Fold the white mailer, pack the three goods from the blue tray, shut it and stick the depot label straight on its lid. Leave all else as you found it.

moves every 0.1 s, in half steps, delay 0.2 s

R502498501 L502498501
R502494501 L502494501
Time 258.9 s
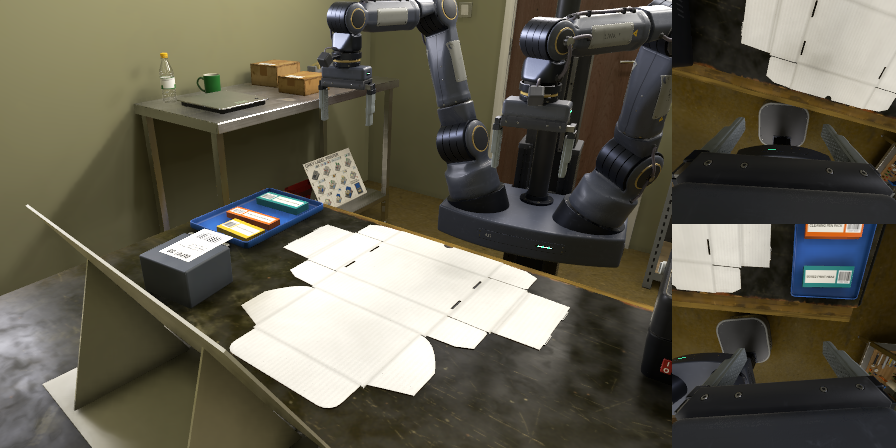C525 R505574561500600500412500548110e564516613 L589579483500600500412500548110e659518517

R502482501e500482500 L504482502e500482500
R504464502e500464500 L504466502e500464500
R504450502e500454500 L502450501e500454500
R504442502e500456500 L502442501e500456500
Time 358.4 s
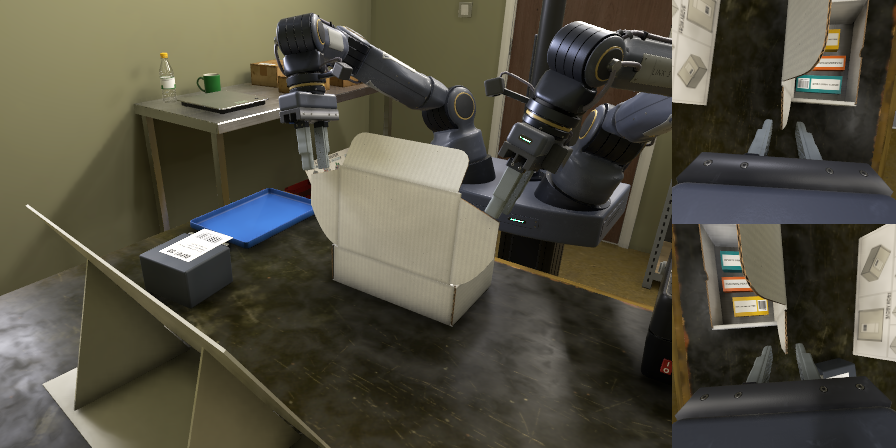C525 R490574474512594468441480422033e504534568 L557574423465594503559520578033e646532458

R504514497 L496514503
R503500506500500500497
L504498505497500501497
R502498501500500500497 L502498501
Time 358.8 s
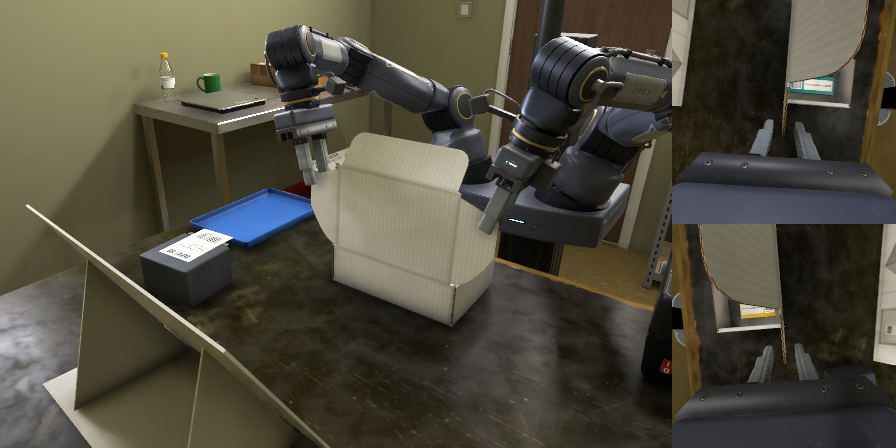C525 R491579472519596478440493421027e506538557 L555579423473595513560506579030e637537457

L500498500500500500497
R502500501500500500497
L501498503500500500497
R501498503500500500497
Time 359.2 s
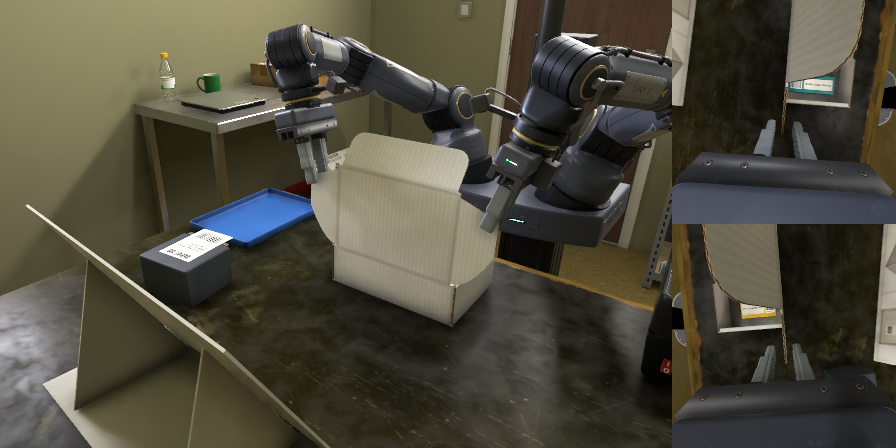C525 R491579472519596478440494421021e507539557 L555579423473595513560507579024e637537457

L503498504500500500497
R501498503500500500497
L502500501500500500497
R504498502499500502497
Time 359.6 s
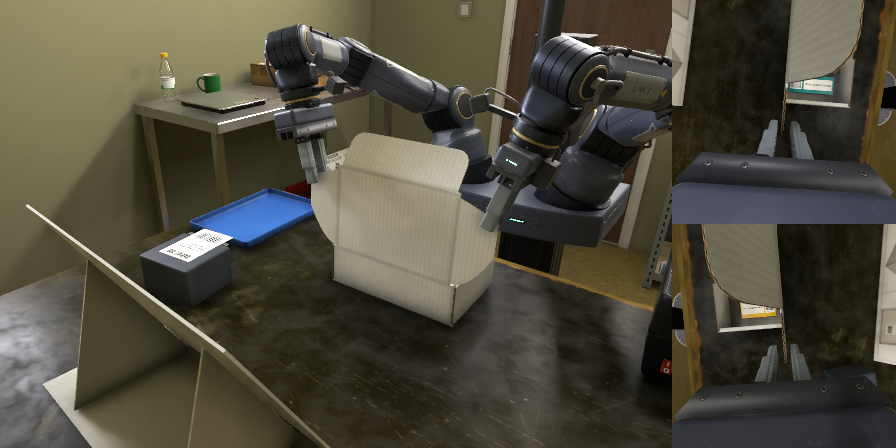C525 R491579472519596478440494421015e507539557 L555579423473595513560506579018e637537457

L501498503500500500497
R501498503500500500497
L501498503499500502497
R501500503500500500497
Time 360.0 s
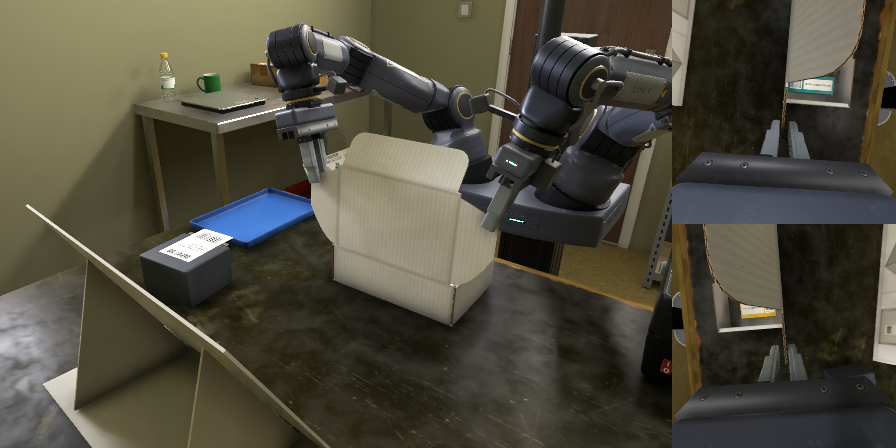C525 R491579472519596477440493420012e507538558 L555579423473595513560506579012e637537457

L504498502500500500497
R504498502500500500497
hold
hold
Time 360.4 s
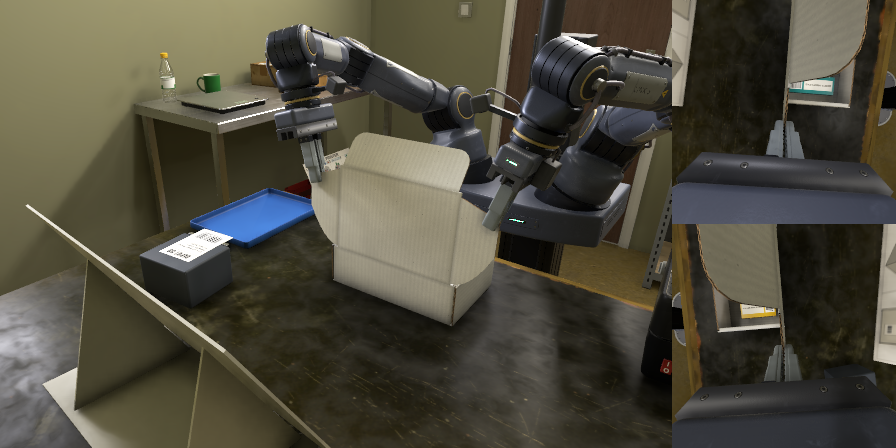C525 R491579472519596478440493421002e507538557 L555579423473595513560507579003e637537457

R503498504497502501507 L503498504499496502500
R508500514492518502500 L508500514495480504500e538492498
R519502524487540502500e476472578 L516502525493462510500
R528504529487560500500e483462589 L519504536496442511500
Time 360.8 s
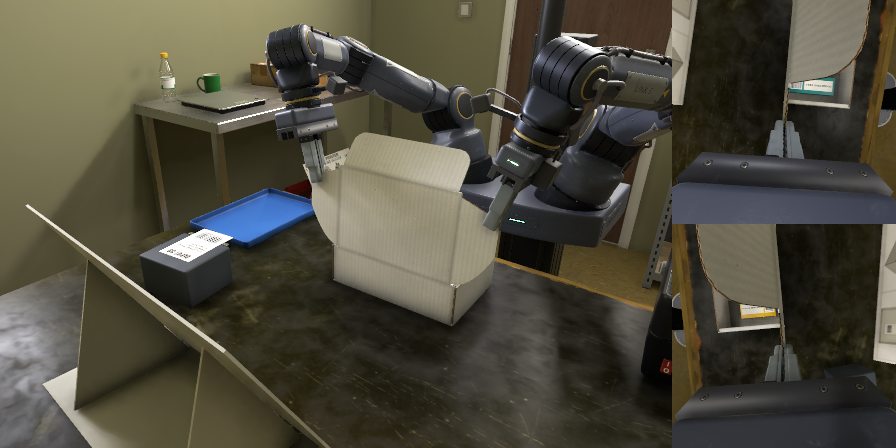C525 R491579472519596477439493421002e506538558 L556579423472595512560507580003e638537457

R533504527489574496500e503454574 L516504538500426512500
R538506523490582493500e518446560 L509506541502416513500
R540506519489584492500 L504506543504414514500
R542506511489584492500 L498506542506416515500
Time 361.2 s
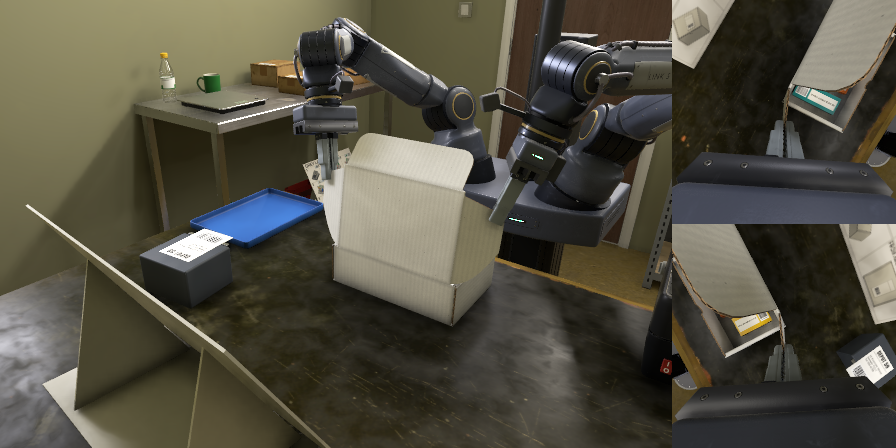C525 R497580477504593463410487458002e504530575 L559580430463593494516513598003e653529460

R540506506490584490500 L493504542506416515500
R539504499490582490500 L488504539506418515500
R539504496487580491500e543464476 L483504536508418515500
R537506495484572491500 L485506533504428518500e463476526
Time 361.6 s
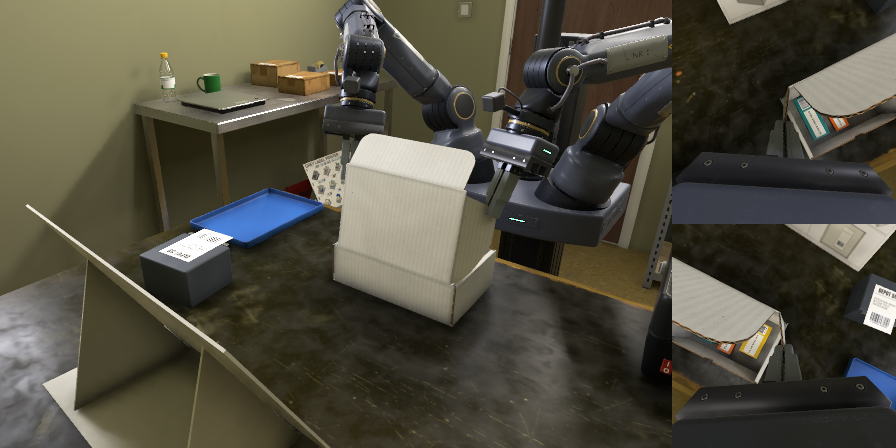C525 R505582479485590458402492518002e513517581 L559582438464589474456509590003e656516470

R533508498481558497500 L488508530497442519500e470482522
R528516506477538505500 L500516530486462522500
R524522518470518513500 L510522528478480524500
R522530523468506521500 L518528526472494526500
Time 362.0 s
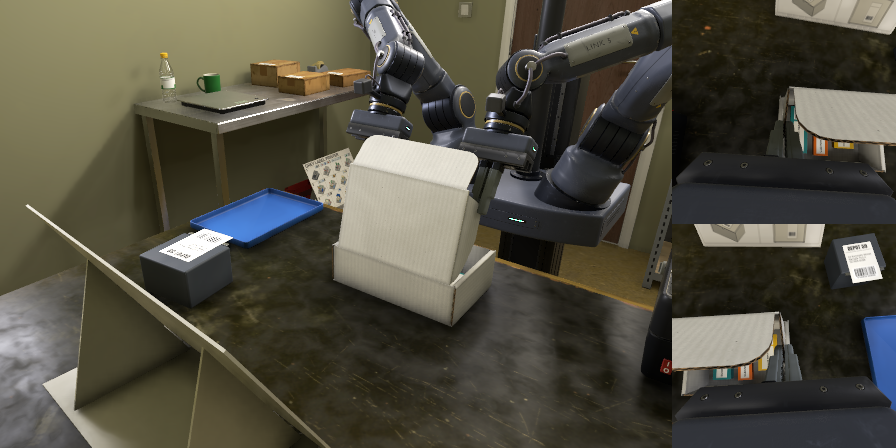C525 R512583478467585459422500562002e521510577 L556583444469585457419500559003e649509477

R520534527467502523500 L518534526469498524500
R516538525470500522507 L517536523469500524500
R515542522467500523500 L516540520466500525500
R513544518466500525500 L513542518466500525500
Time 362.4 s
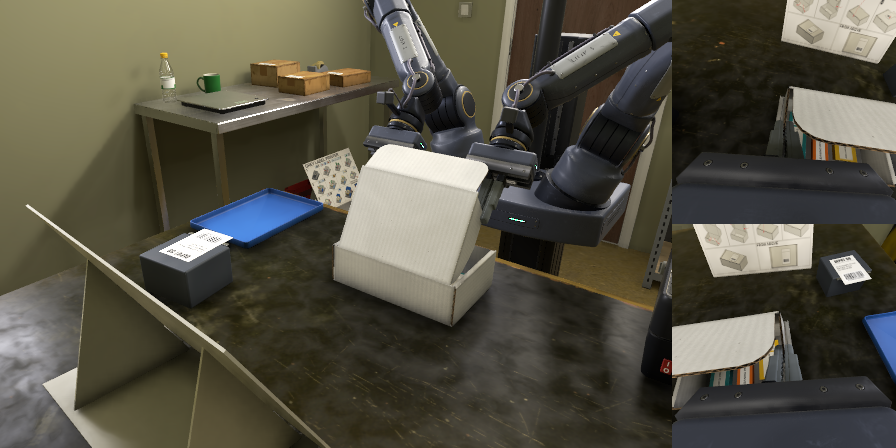C525 R516590483453566442424503565002e528505578 L559590449457567439417497555003e648505483

R510544515464500524500 L510542515465498527500
R509546512463500526500e459578407 L508544514464500528500
R508532507473500517500 L503528511474500522500
R505514503 L502510505
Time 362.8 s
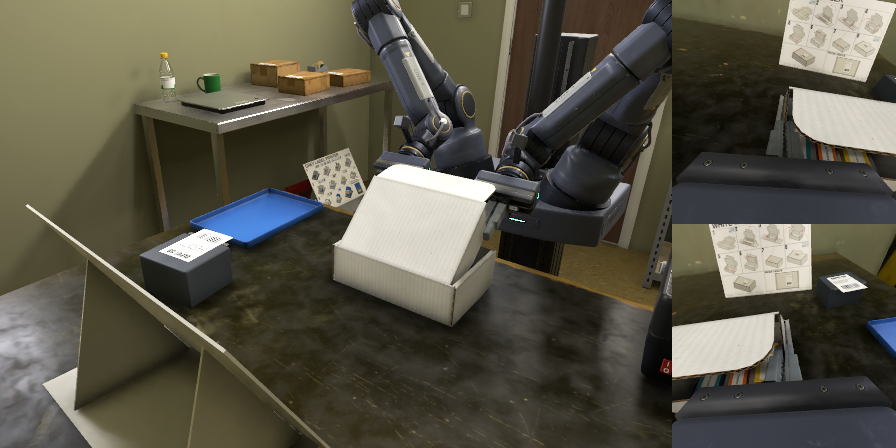C525 R518597486444544430423504564003e522512569 L562598453448545427418496556003e639512475

hold
hold
R500498500499502502500
R500498500499502502490 L498498499498500499513
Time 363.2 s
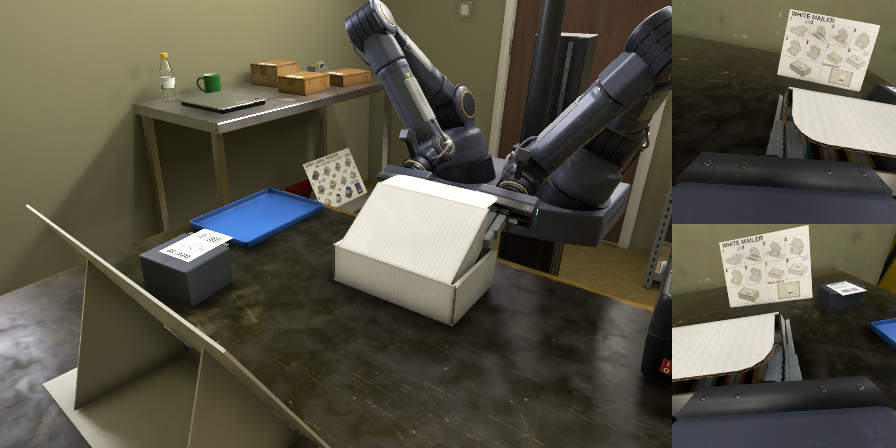C525 R519602487441532425423506563002e519520560 L563602454444531423418494557003e631521469

L500498500498502499500
L503496504498502499500
L504496505498502499500
L508494511498500499505
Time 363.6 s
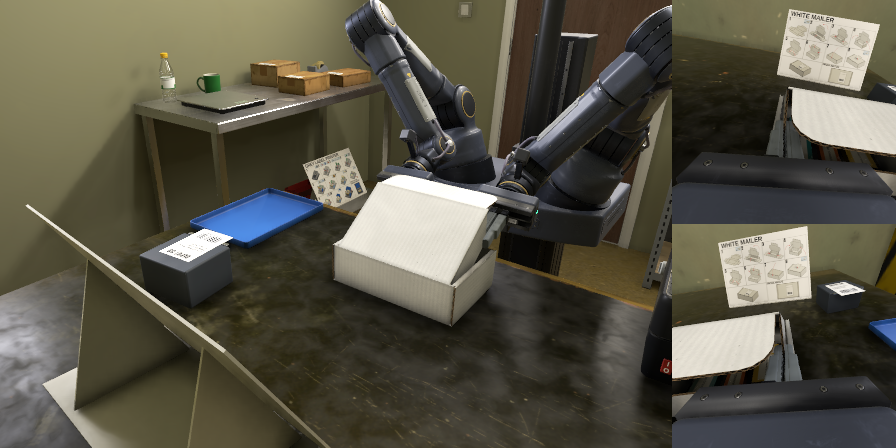C525 R519602487441531426423506564002e519520559 L562602454444531423419495558004e631521469

L521488520
L537480525501500498505e521472520
L553468504501502494500
L559460480503506481506
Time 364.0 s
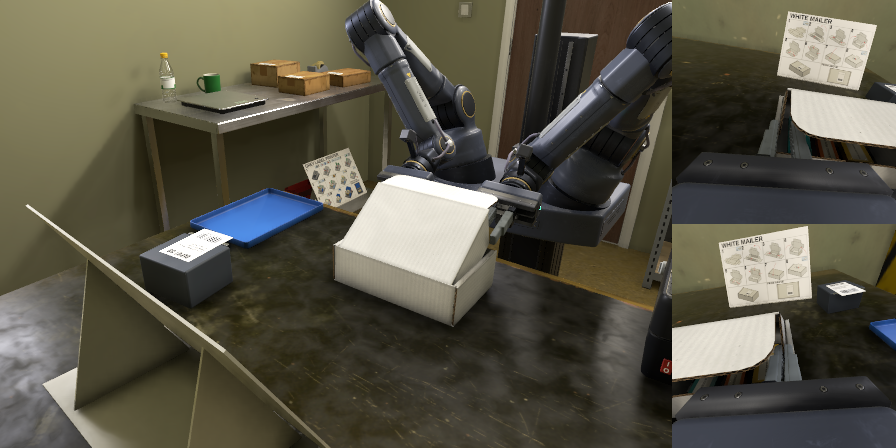C525 R519602487441531426423505564002e519520559 L565600456444531423419496558021e632520470

L542454477506512460500
L521450491511518442506e593410626
L503454504513520443500e560434615
L496458507511518454500
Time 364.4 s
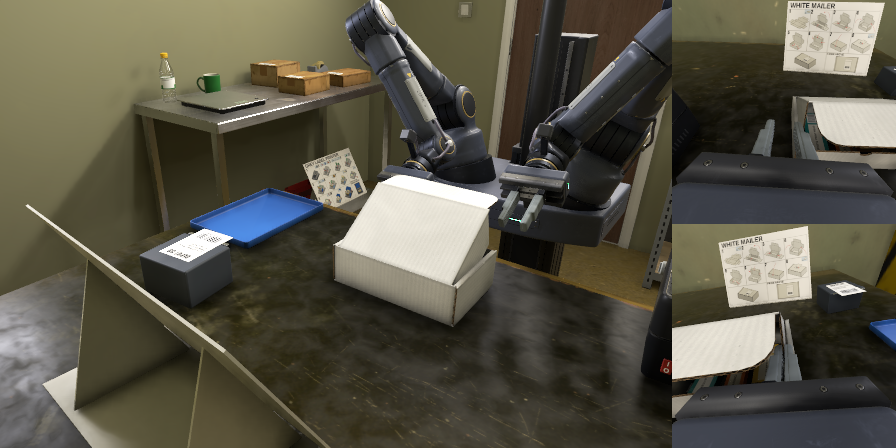C525 R519602487441531426423505564002e519520560 L575592453447544428423511563033e649506481

L497466505510516457506
L497468505510516457500
L493470508511520456500
L492472511511522454506
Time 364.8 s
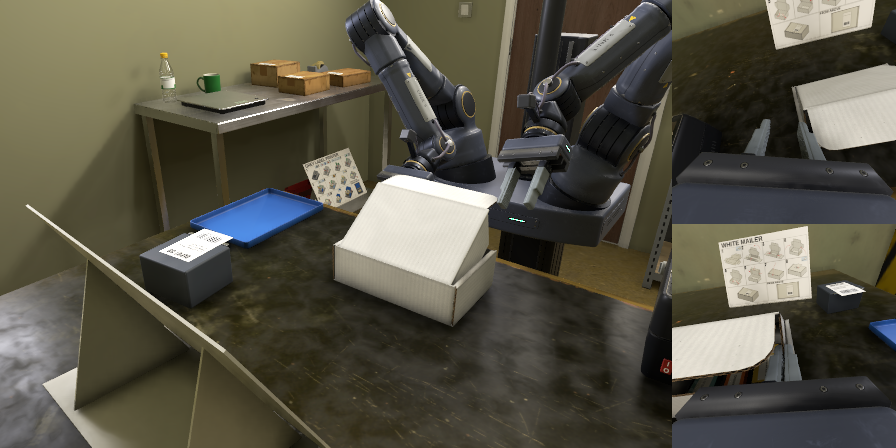C525 R519602487441531426423505564002e519520560 L574584454458565437438530573039e659496499

L478476520516530454500
L458480532524544456505
L438488543531556460500
L425498550535560469506
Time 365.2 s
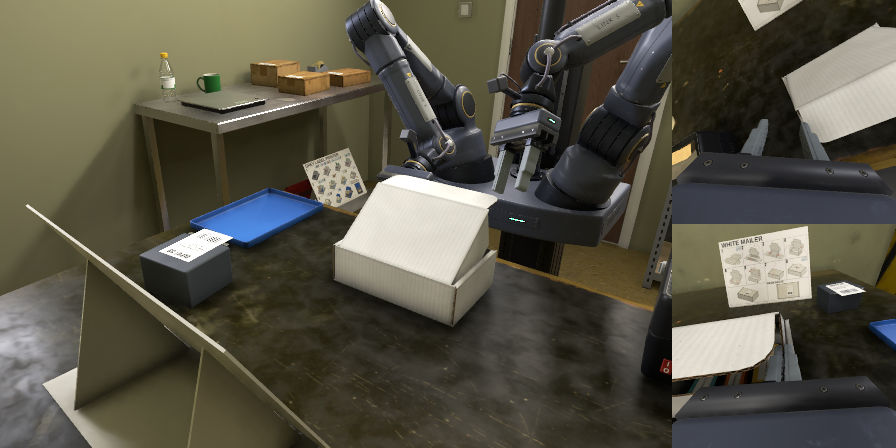C525 R519602487441531426423505564002e519520560 L572578456470580448460539583045e658496500

L418504554538562475500
L417504553540562476506
L414502553540562476500
L414502553538562475504
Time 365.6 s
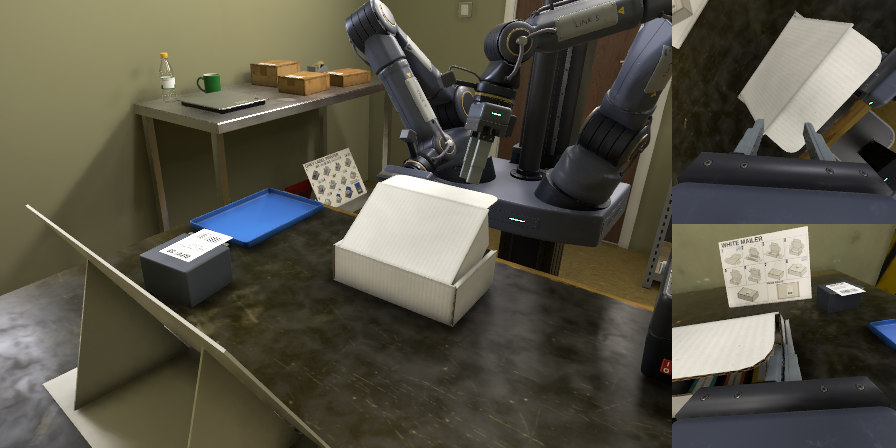C525 R519602487441531426423505564002e519520560 L557577465476595481506521598056e646501489

L419510552537558479500
R500498500498500499514 L429520546533552481500
R502498501499498502500 L450534534524538486500
R501498503501498503500 L475546516511518492500
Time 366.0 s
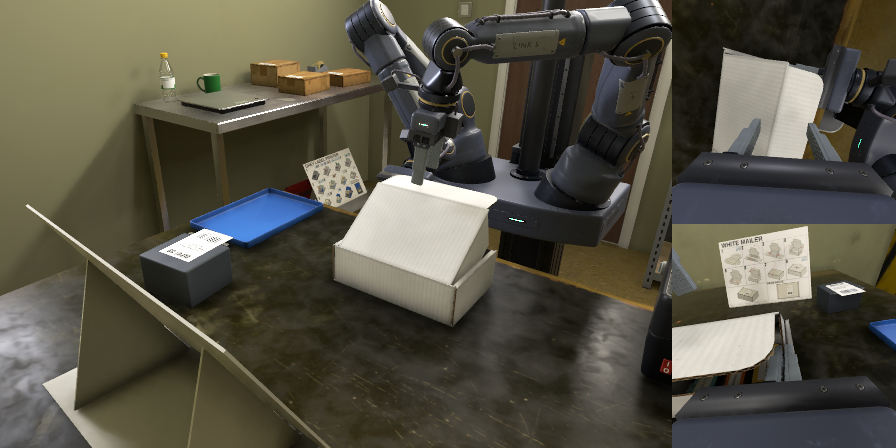C525 R519602487441531426423505564002e519520559 L538579478495598519552486584066e621516478

R502496505 L498536504
R505496507499500502512 L505518498499500502500
R510492519
R515488535500500500492
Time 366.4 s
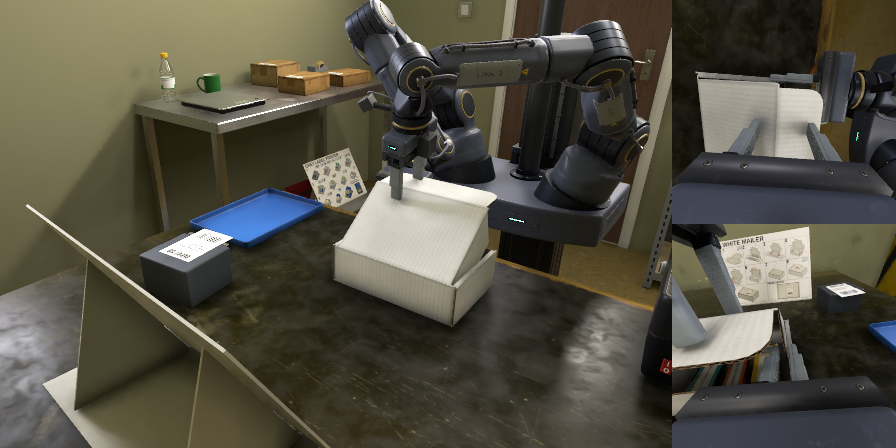C525 R519601487441531426422504563016e519520560 L533586481504596527561476575066e608526476

R497486546508498493500
R469492549519498485491
R454496539530498478500
R470500518535498473500e526452594
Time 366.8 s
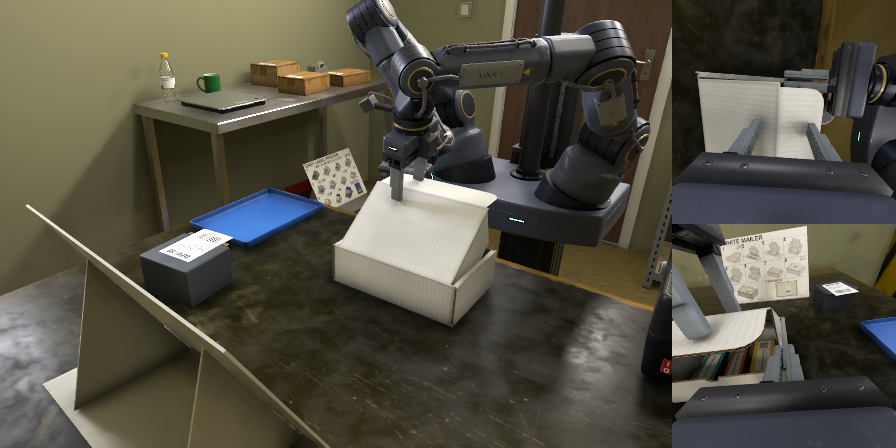C525 R519600494443536426422504562004e520516565 L533587481503596527562477575066e609526476

R485498506536496472500e541458563
R490498501537496470495e554456534
R494494499530496473500e550466513 Le498506495
R497496496524496477500
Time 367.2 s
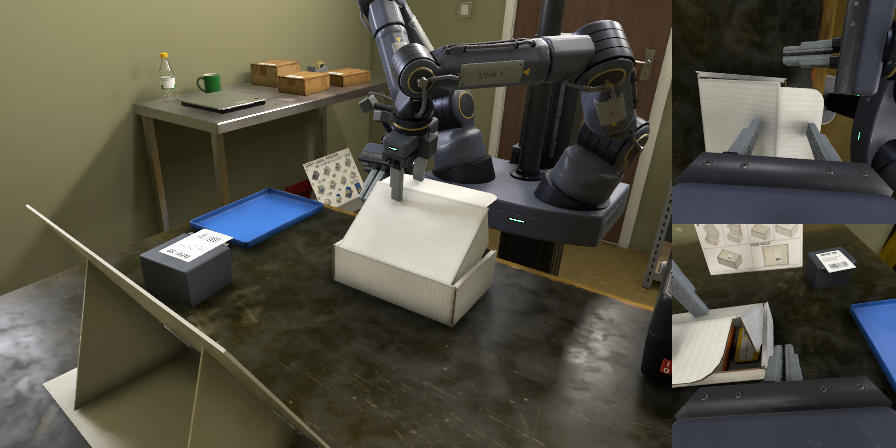C525 R513600498453563438422503562000e526505584 L533587481503596527562477575066e609527476

R497500496523496478500e499500502
R496500495523496478500
R496502498523496478500e461524504
R503508495521494470500
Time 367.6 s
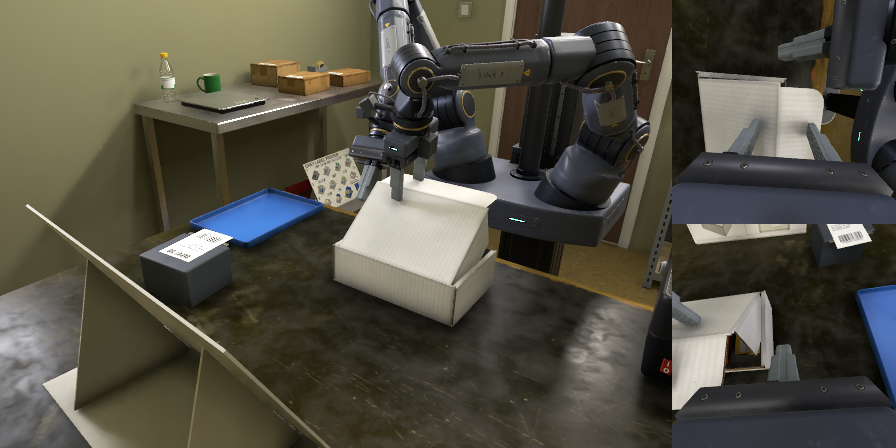C525 R511599497467580449421506561000e532501586 L533587481503596527562477575066e609527475

R508516486517492452500
R513522475509488437500e403580498
R524532465495486425500e384610503
R526534464486488426500e390626506
